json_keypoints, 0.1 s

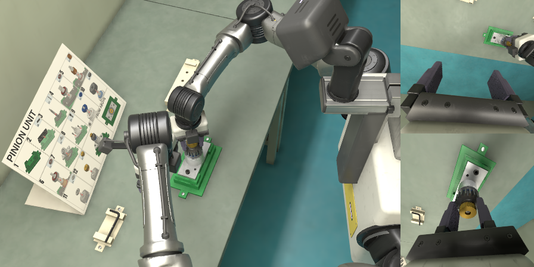R 461 -237 147, 0 0 -100, -96 -28 0, 38. L 492 6 399, 4 -8 -100, -29 -96 6, 94. Base. Camera 320 497 1285, 9 -55 -83, -100 -6 -6
{"right": {"points": [461.3, -237.2, 267.1, 489.2, -229.0, 147.1, 433.5, -245.3, 147.0]}, "left": {"points": [486.6, 15.3, 518.4, 475.2, -48.3, 402.3, 508.0, 60.7, 395.4]}, "base": [0.0, 0.0, 0.000]}

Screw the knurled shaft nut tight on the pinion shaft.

{"right": {"points": [462.2, -236.6, 267.1, 482.7, -216.1, 147.1, 441.6, -257.0, 147.0]}}
